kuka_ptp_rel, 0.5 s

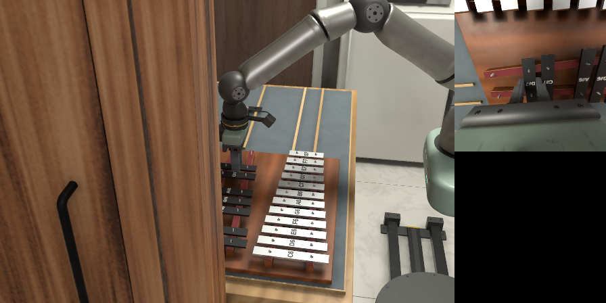R joints -12 49 17 73 -15 61 29, 629 232 917, -1 0 -100, -3 100 0, 24. Torso joints 514. Base. Camera 348 1399 1714, 21 -82 -53, -97 -24 -3

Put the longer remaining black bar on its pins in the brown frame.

PTP_REL {A1 0.42, A2 -1.34, A3 0.18, A4 -0.44, A5 0.47, A6 1.71, A7 -0.54}
GRIP(38.6)
